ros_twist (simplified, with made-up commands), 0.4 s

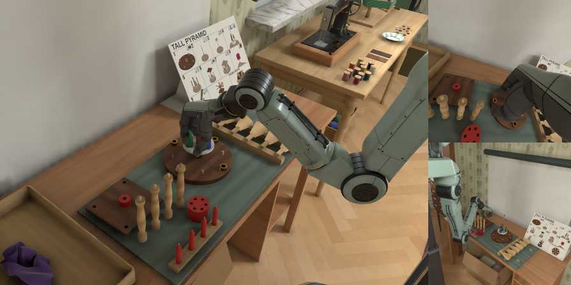R 528 223 214, 8 17 -98, 97 -24 4, 19, tips 19 30 149, 20 82 150, 8 53 89, -13 49 80. Base. Camera 30 777 821, 48 -62 -62, -75 -66 8

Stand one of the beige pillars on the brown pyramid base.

twist: {linear: {x: -0.007, y: 0.057, z: -0.044}, angular: {x: -0.03, y: -0.01, z: 0.20}}
gripper: {position: 0.019}
thumb: {thumb_x: 0.000, thumb_y: 0.000, thumb_z: 0.000}
index: {index_x: 0.000, index_y: 0.000, index_z: 0.000}
middle: {middle_x: 0.000, middle_y: 0.000, middle_z: 0.000}
ring: {ring_x: 0.000, ring_y: 0.000, ring_z: 0.000}
cmd_vel: {linear: {x: 0.000, y: 0.000}, angular: {z: 0.000}}
